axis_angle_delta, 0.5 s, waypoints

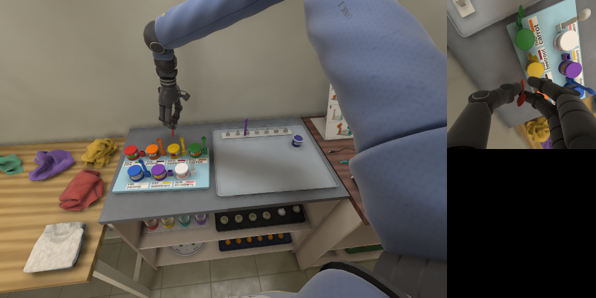R 855 11 177, -2 8 -100, -80 60 7, 3, tips 0 -11 175, 15 20 178, -15 9 174. Base. Head -15 46. Camera 136 -25 719, 67 -18 -72, -26 -97 0

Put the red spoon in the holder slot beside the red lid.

position: -1.2 8.3 -0.1; rotation: 0.00 -0.01 1.00 34.5; gripper: 0.1; thumb: 0.0 0.2 -0.1; index: 0.0 0.0 0.0; middle: 0.0 -0.3 -0.2
base: 0.0 0.0 0.0
